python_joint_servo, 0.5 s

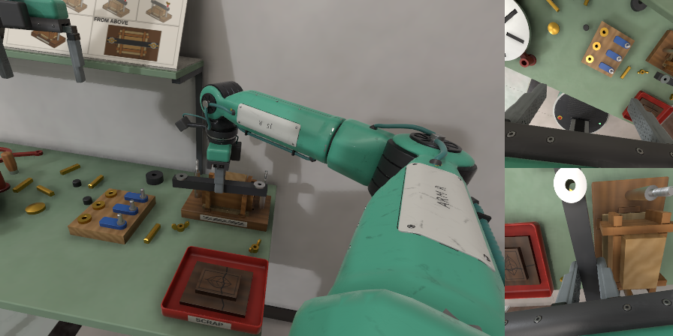R joints 84 45 -84 88 -95 92 -36, 654 -286 139, -1 0 -100, 98 -19 -1, 22. L joints 115 13 -100 64 114 -97 50, 684 46 374, 0 0 -100, 0 -100 0, 110. Torso joints 593. Camera 119 -240 503, 84 -19 -50, -17 -98 10
right.servo_j([1.462, 0.789, -1.465, 1.539, -1.650, 1.603, -0.635])
right.gripper.move(0.022)
left.servo_j([2.003, 0.220, -1.751, 1.115, 1.981, -1.685, 0.881])
left.gripper.move(0.110)
torso.move(0.593)

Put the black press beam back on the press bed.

right.servo_j([1.540, 0.702, -1.439, 1.262, -1.638, 1.670, -0.708])
right.gripper.move(0.000)
left.servo_j([2.003, 0.221, -1.751, 1.116, 1.981, -1.685, 0.882])
